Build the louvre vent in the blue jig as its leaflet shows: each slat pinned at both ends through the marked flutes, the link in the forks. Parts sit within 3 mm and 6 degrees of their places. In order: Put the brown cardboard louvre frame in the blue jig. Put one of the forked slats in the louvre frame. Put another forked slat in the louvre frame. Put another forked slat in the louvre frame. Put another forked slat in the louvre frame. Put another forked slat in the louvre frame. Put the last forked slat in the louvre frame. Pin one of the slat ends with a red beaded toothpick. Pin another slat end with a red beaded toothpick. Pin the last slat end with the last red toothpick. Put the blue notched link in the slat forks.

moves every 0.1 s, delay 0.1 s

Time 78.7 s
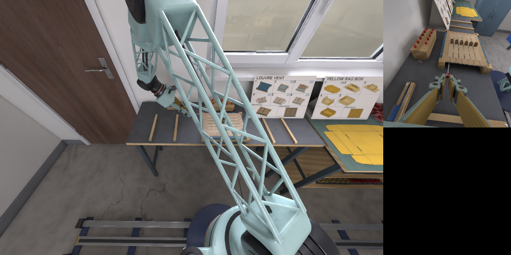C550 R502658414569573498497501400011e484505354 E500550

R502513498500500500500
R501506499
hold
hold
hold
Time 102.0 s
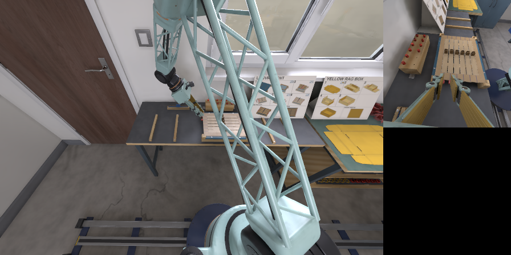C550 R523650410555583496490502401024e507486348 E500550

R524496521504511528500
R524496521505510528500
R523496521506510527500
R522496520507510524500
R520497519507510522500
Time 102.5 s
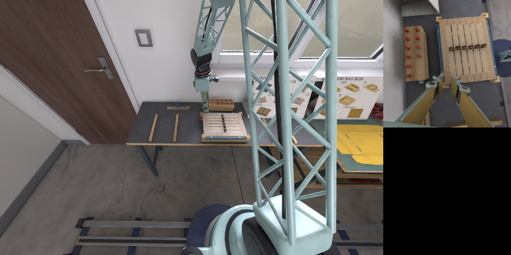C550 R535648420512599497471500404024e538476347 E500550

R519497517508509520500
R518497517508508519500
R517496515508508518500
R517497515508508517500
R516498514509508516500
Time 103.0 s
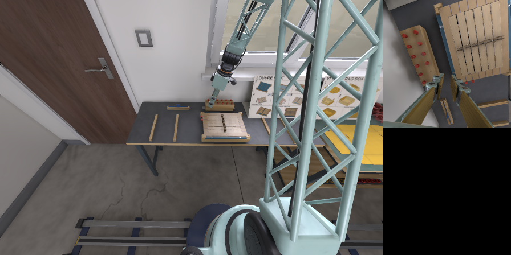C550 R544646429480597510457500410024e559473345 E500550

R515498514509508515500
R515498513509508514500
R516497514510508514500
R516497514510509515500
R516498514510508515500
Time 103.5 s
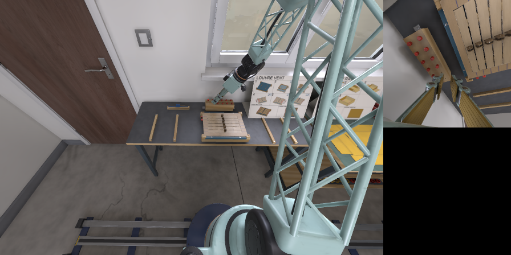C550 R552645436460587529444501417024e575475346 E500550

R515500514509508514500
R512505511508506511500
R508510508506505508500
R505513505504503505500
R502511502
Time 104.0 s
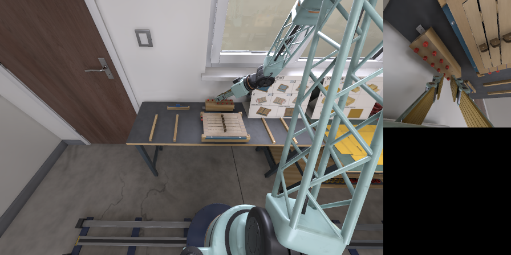C550 R559646442448573545434500425024e587481350 E500550

R500507500
hold
hold
hold
hold
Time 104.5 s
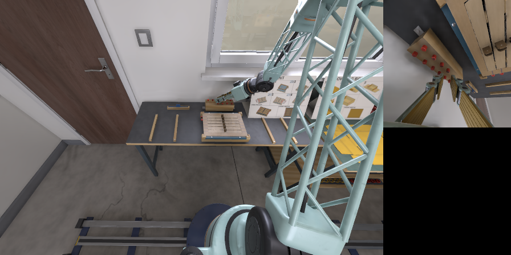C550 R560649442447571547434500425024e589484352 E500550

R501503500
R501506500
R501510500
R500511499
R500509500
R500506500
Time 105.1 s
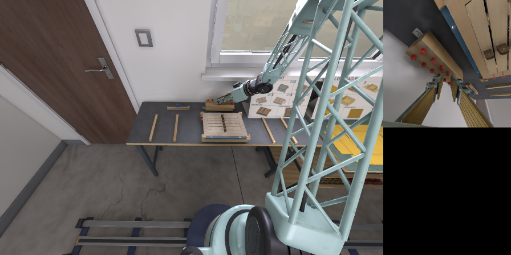C550 R560653442447571547434500425024e590486354 E500550

R500503500
hold
hold
R500500500500500500476
hold
hold
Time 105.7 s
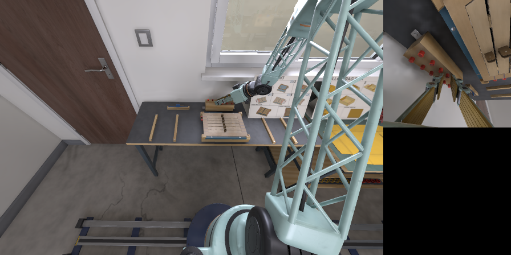C550 R560654442447571547434500425024e590487355 E500550

hold
hold
hold
hold
hold
R500491500
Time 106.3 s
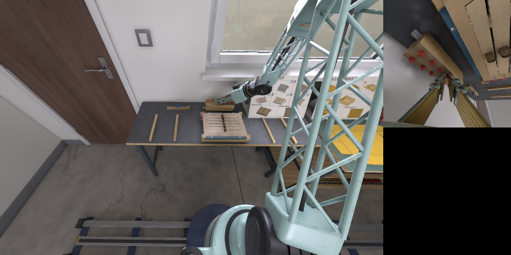C550 R560654442447571547434500425011e590487356 E500550

R500480500
R501466499
R500459500
R495462498498498498500
R490473496496496495500
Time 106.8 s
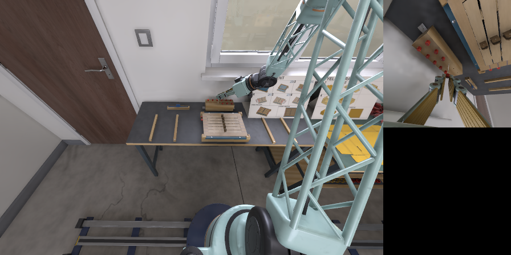C550 R560640442448571547433501426011e588479348 E500550

R482487493493493491500
R477496489491491487500
R475501489490491485500
R475503488490491485500
R475504488490491485500
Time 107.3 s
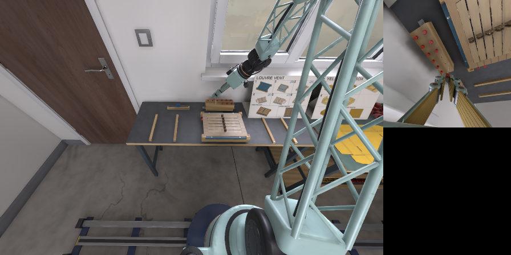C550 R550635438457585531444501417011e575471340 E500550

R475506487490491485500
R474506486491491484500
R473507484491491483500
R471508482491491482500
R470511481491491480500
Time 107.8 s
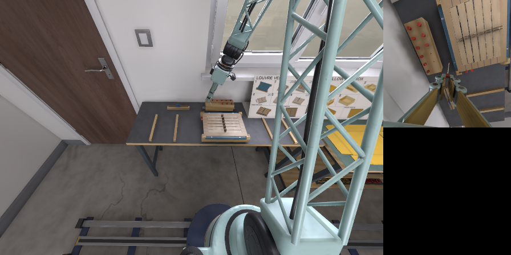C550 R537637430478597511458500409011e558469341 E500550

R468512478491491479500
R468513477492490477500
R469514475493490476500
R469516474493490475500
R470516473495491475500
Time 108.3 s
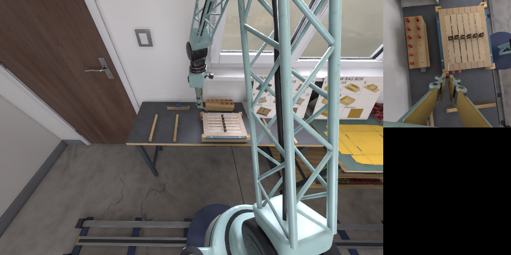C550 R521644419514599496474500404011e532474343 E500550

R471517472496491475500
R474518471497491475500
R476518472497491475500
R479518474497492477500
R482518477498493480500
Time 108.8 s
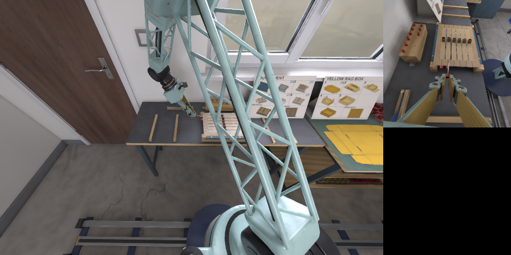C550 R507652406554584495490501401011e500486346 E500550

R489520483498494485500
R495524488498496489500
R500523493
R501518496500500498500
R502510498
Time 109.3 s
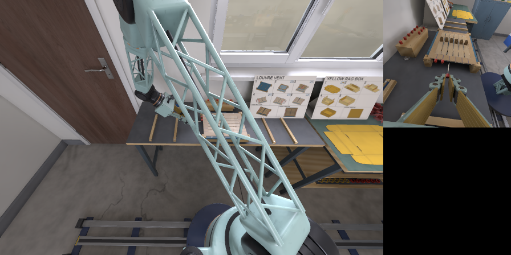C550 R503662399571571497497500400011e480502349 E500550

hold
hold
hold
hold
hold
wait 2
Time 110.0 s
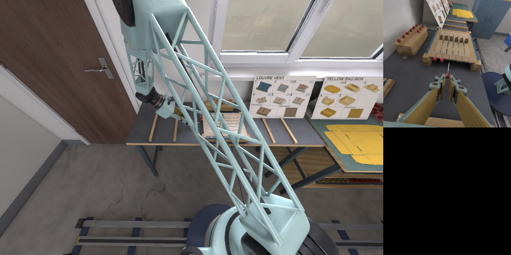C550 R503664399570571498497500400011e480504350 E500550

hold
R501500501
R504500501
R506500500500499500500
R506500500
R505500500
R506500500500500499500
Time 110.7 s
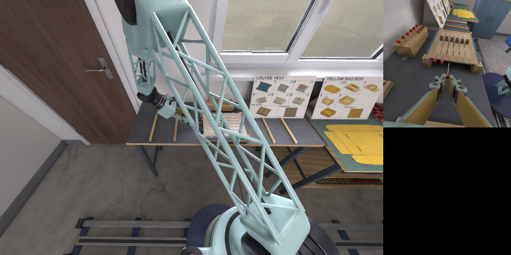C550 R505664399570571499498500400011e481503350 E500550

R506500500
R506500500
R506500500
R506500500
R506500500
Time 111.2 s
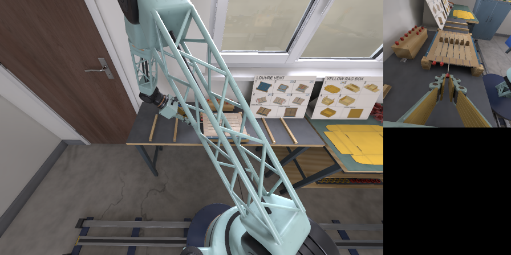C550 R509664399571570499498500400011e482503351 E500550

R506500500
R506500500
R506500500
R506500500
R506500500
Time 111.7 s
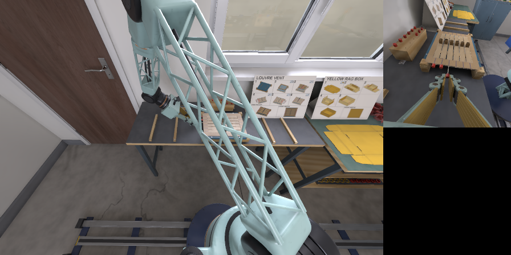C550 R512664399571571499498500400011e484502351 E500550

R506500500
R506500500
R506500500
R506500500
R506500500
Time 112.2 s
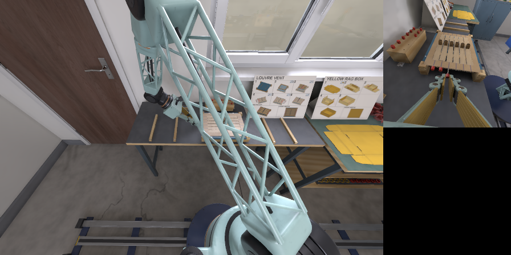C550 R515664399571571499498500400011e486502352 E500550

R506500500
R506500500
R505500500
R505500500
R506500500
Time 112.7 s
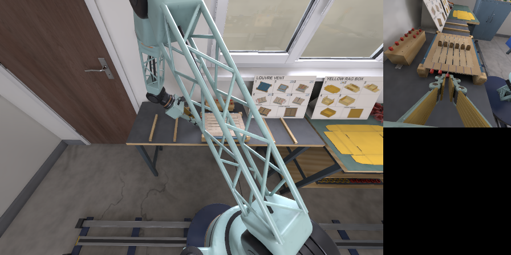C550 R518664399571571499498500400011e487501352 E500550

R507500500
R506500500
R497500500
R495500500
hold
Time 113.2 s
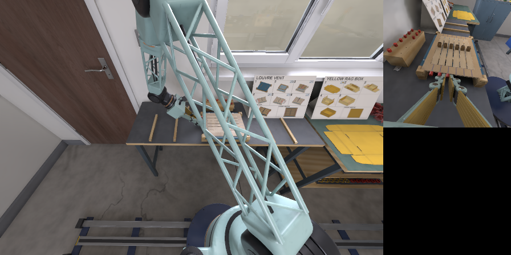C550 R519664399571571499498500400011e488500353 E500550

hold
hold
hold
R502500500
R504500499
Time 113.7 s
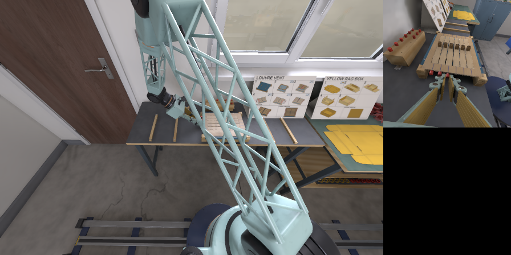C550 R519664399571570499498500400011e488501352 E500550

R505500499500499500500
R504500499
hold
hold
R501500500500500500510
R502500500500500500504
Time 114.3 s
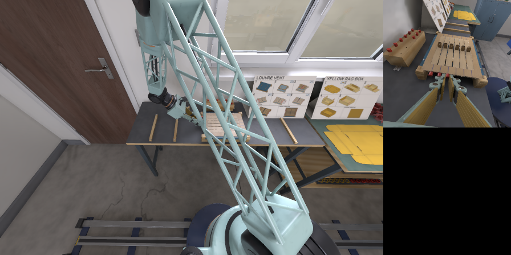C550 R520664399571571499499500400011e489500352 E500550

hold
hold
hold
hold
R497496500
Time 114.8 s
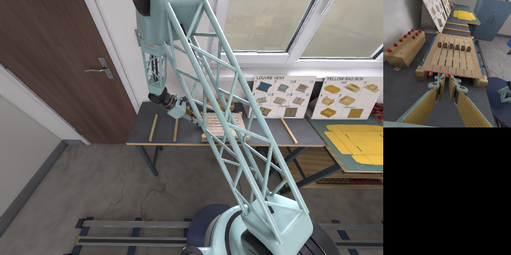C550 R520664399571571499499501400014e489500352 E500550

R493489500
R493477500
R497468502500501501509
R502471506501502505500
R505479511501504509500
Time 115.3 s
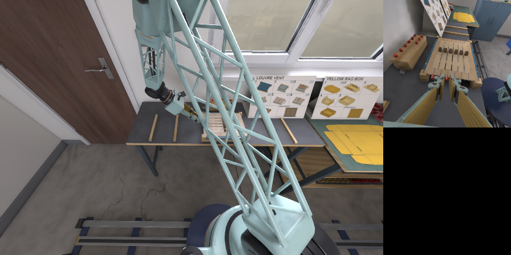C550 R518654399570572500498501400015e490494348 E500550

R508489516501506514500
R509495522501509520500
R512498527502510525500
R513497531503511528500
R514496533505511529500
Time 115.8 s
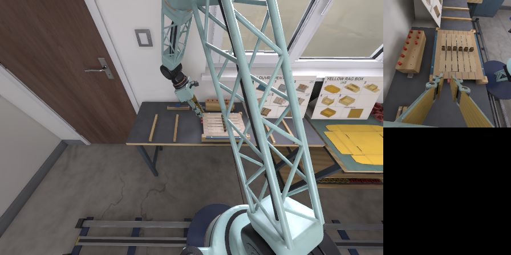C550 R523650409544590494484502401024e510483346 E500550

R514496534506511529500
R514496532507511528500
R512496530508510526500
R512496528509510524500
R511497526509509521500
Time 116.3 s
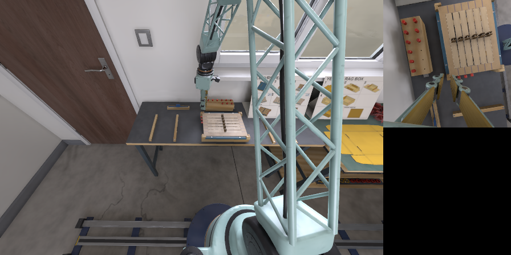C550 R530648425500600501465501406024e539475347 E500550

R511497525508508519500
R509497523508508518500
R509498521509508517500
R508498519509508515500
R508498519509507514500
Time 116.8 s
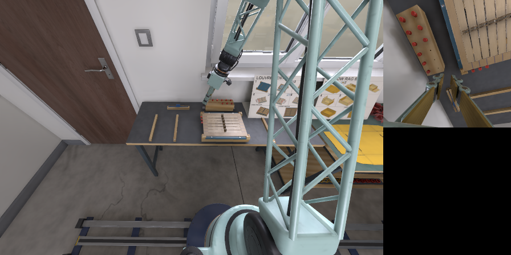C550 R535646437472594517452501413024e556475348 E500550

R508498519509507514500
R509498519509508515500
R509497520510508515500
R509498520510508514500
R508500519509508513500
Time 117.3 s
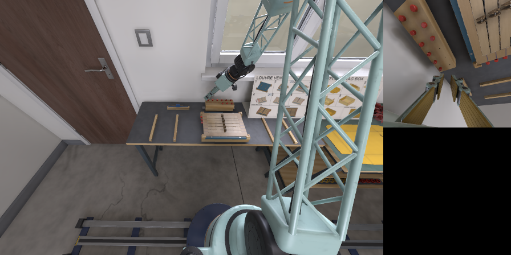C550 R539645447455582535440501420024e568478350 E500550

R506506516507506511500
R505511511506504509500
R502512506
R501511502502502502500
hold
